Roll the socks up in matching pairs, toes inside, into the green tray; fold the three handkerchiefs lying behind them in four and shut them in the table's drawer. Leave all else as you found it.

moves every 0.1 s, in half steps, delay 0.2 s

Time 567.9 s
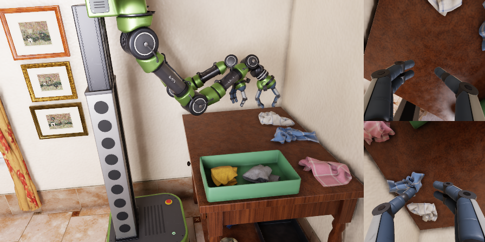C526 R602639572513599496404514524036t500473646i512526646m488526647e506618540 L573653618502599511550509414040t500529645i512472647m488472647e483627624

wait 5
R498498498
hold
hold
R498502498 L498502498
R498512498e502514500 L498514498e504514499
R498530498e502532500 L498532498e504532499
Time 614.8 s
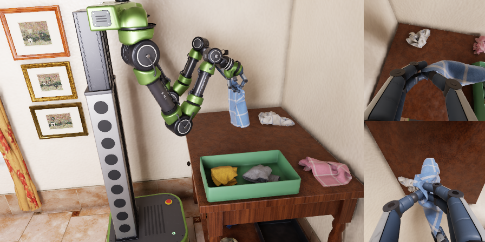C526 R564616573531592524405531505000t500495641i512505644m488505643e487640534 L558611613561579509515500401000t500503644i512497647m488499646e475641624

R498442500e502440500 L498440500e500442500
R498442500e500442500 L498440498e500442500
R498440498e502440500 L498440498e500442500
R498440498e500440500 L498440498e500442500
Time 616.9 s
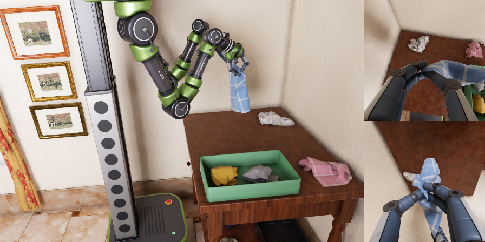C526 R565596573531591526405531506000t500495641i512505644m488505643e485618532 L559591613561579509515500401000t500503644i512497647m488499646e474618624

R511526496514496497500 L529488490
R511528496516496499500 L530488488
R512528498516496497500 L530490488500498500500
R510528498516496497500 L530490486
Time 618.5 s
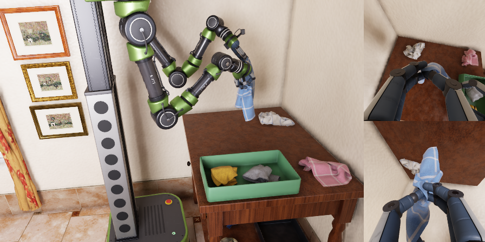C526 R573613574531578555406533507000t500495641i512505644m488505643e472623520 L577586605561579511517500402000t500503644i512497647m488499646e488611619

R518522509514496497500 L522494477
R518520509514496497500 L522496477500498500500
R516518509514496497500 L518496480
R516516507512498498500 L517498482
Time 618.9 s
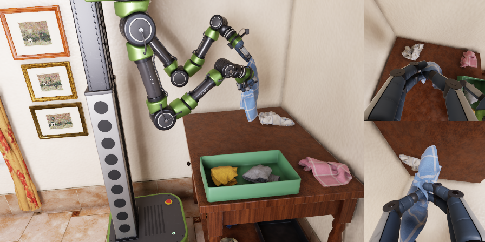C526 R576616576531573561406533508000t500495641i512505644m488505643e470623519 L582586601561579511518500402000t500503644i512497647m488499646e491609618

R511514506510498498500 L513498485
R509510504508498498500 L510498488
L505498493
hold
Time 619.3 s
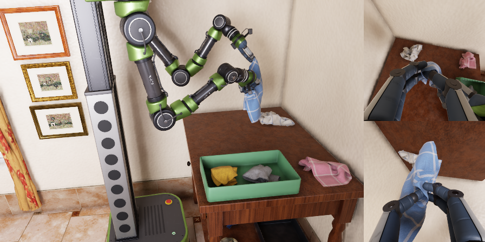C526 R579619577531568567406534509000t500495641i512505644m488505643e470624518 L585585598560579512519500402000t500503644i512497647m488499646e493608616

Rt500521487
hold
hold
hold
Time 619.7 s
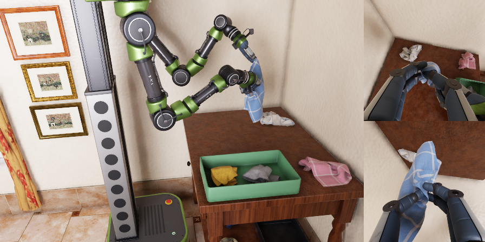C526 R580620578531566568406534509000t500495641i512505644m488505643e470624518 L586585597561579512519500402000t500503644i512497647m488499646e493607615

hold
R498498502
hold
hold
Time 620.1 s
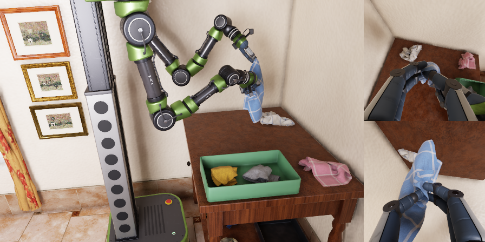C526 R580620578531566568406534509000t500495641i512505644m488505643e470624518 L586585597561579512519500402000t500503644i512497647m488499646e493607615

hold
hold
hold
hold
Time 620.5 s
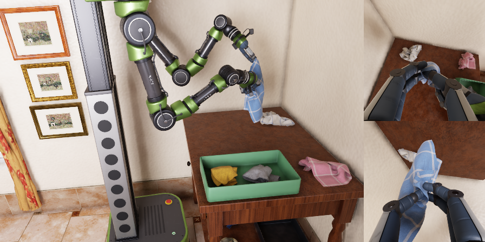C526 R580620578531566568406534509000t500495641i512505644m488505643e470623518 L586585597561579512519500402000t500503644i512497647m488499646e493607615

hold
hold
hold
hold
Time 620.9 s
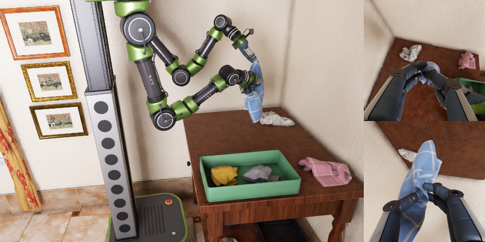C526 R580620578531566568406534509000t500495641i512505644m488505643e470623518 L586585597561579512519500402000t500503644i512497647m488499646e493607615

hold
R496500501t500518489i500486492m500485493
Rt500507497i500495498m500495498
Rt500494503i500506502m500506502
R498498500t500490504i500509503m500509503
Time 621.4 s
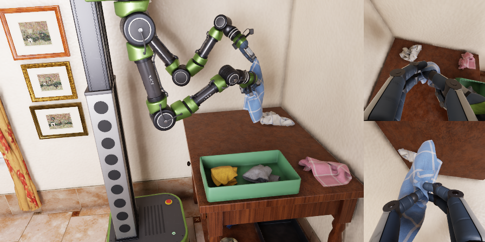C526 R580620578531566568406534509000t500495641i512505644m488505643e470623518 L586585597561579512519500402000t500503644i512497647m488499646e493607615

Rt500488504i500510502m500510503
Rt500494502i500505501m500505502
Rt500495501i500505501m500505501
Rt500497500i500503500m500503500
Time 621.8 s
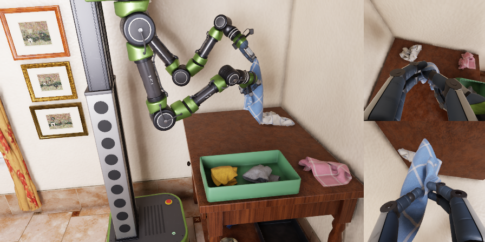C526 R580620578531566568406534509012t500485645i512514646m488514646e470624518 L586585597561579512519500402000t500503644i512497647m488499646e493607615

hold
Rt500499500i500501500m500501500
Rt500497500i500504500m500504500
Rt500497500
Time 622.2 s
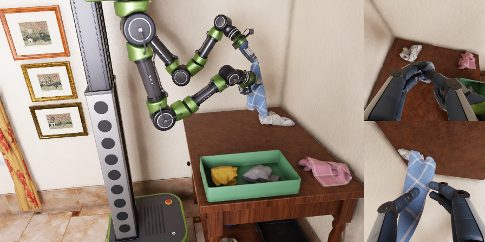C526 R580620578531566568406534509018t500482646i512517647m488517647e470624518 L586585597561579512519500402000t500503644i512497647m488499646e493607615

Ri500503500m500503500
Rt500499500i500501500m500501500
R495496497t500495500i500505500m500505500
R494490491
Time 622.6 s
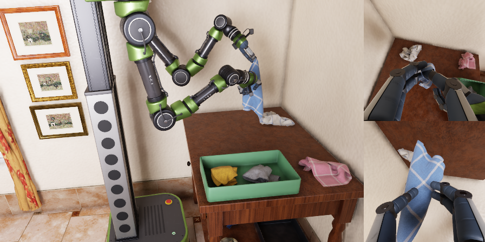C526 R580620578531566568406534509025t500479646i512520647m488520647e470624518 L586585597561579512519500402000t500503644i512497647m488499646e493607615

R490484484
R487476478
R484470473
R483466467
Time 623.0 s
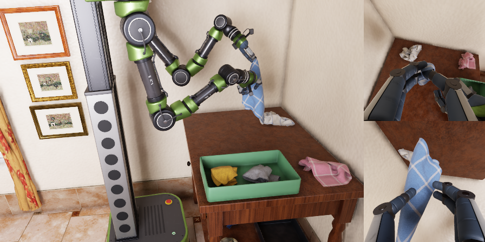C526 R579619576531566568406534509033t500474646i512525647m488525647e470624518 L586585597561579512519500402000t500503644i512497647m488499646e493607615

R481470467502498502500
R477480470507496503500
R474490475514494507500
R475496477523490512500
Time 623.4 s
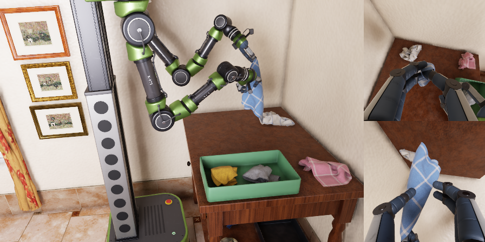C526 R577614572530566569406534509034t500474646i512525647m488525647e469624517 L586585597561579512519500402000t500503644i512497647m488499646e493607615

R475498479532490516500
R475500479539492521500
R478502482542494524500
R478502484542496526500
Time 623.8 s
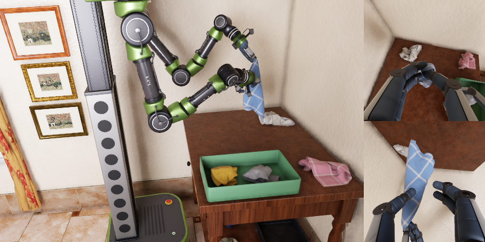C526 R573613568523559578404527508034t500474646i512525647m488525647e467624515 L586585597561579512519500402000t500503644i512497647m488499646e493607615

R481500488541498528500
R481500490541500530500
R484502491541500530500
R484502493539502533500
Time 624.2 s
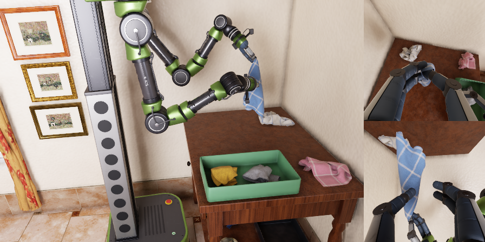C526 R570613566514543589401511510034t500474646i512525647m488525647e465624514 L586585597561579512519500402000t500503644i512497647m488499646e493607615

R487504495539502533500
R487502497537504533500
R487504499537504533500
R487504499536504534500
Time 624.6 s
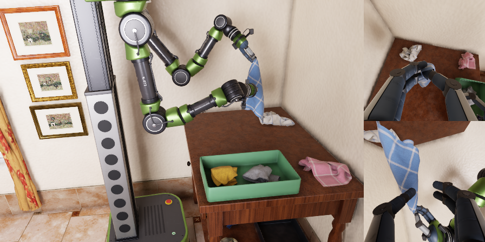C526 R568614565509525597401491512034t500474646i512525647m488525647e463625514 L586585597561579512519500402000t500503644i512497647m488499646e493607615

R486506501536504535500
R486506501536504535500
R486506503536504535500
R488506502536504535500
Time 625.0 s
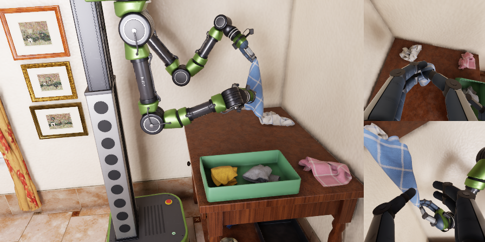C526 R566614565509507599405471510034t500474646i512525647m488525647e461625513 L586585597561579512519500402000t500503644i512497647m488499646e493607615

R486508503534504536500
R486510503534504538500
R486510503534506538500
R487510505534506538500
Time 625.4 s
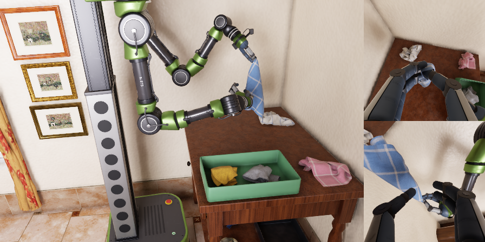C526 R564615565511490599413452505034t500474646i512525647m488525647e458625513 L586585597561579512519500402000t500503644i512497647m488499646e493607615

R485510505532504538500
R485510505532504538500
R487512505532502538500
R487514507532502538500
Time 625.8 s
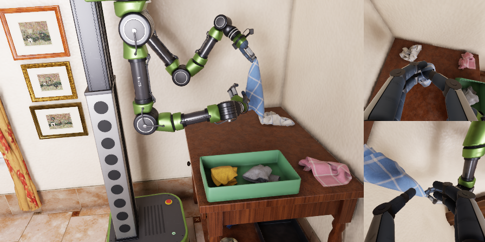C526 R563616566518475595424435497034t500474646i512525647m488525647e454625514 L586585597561579512519500402000t500503644i512497647m488499646e493607615

R487514507532502538500
R487512507532502538500
R489514506532502538500
R489514506532502538500
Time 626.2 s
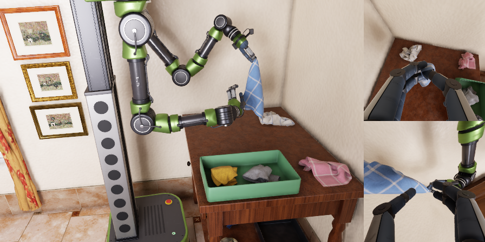C526 R561618566525463589439422485034t500474646i512525647m488525647e450625513 L586585597561579512519500402000t500503644i512497647m488499646e493607615

R491514508530502539500
R491514508531500541500
R493514507531500541500
R493512506529500541500
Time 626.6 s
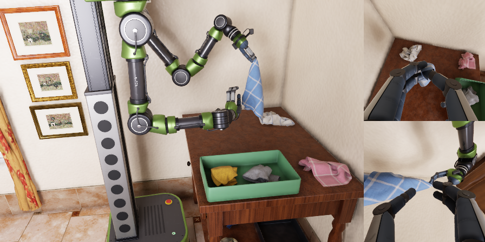C526 R560620567535454582456415471034t500474646i512525647m488525647e447625513 L586585597561579512519500402000t500503644i512497647m488499646e493607615

R493512506529500541500
R493512506529500541500
R493514507529500541500
R495514507527500543500
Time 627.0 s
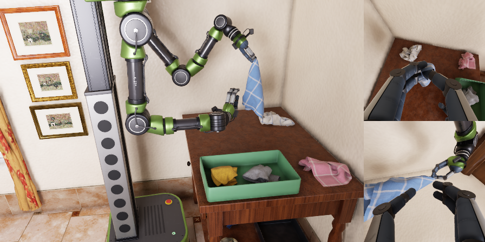C526 R560622568546451574475413457034t500474646i512525647m488525647e445624513 L586585597561579512519500402000t500503644i512497647m488499646e493607615

R495516507527498543500
R495516505527498543500
R495516505527498541500
R495516505527498541500
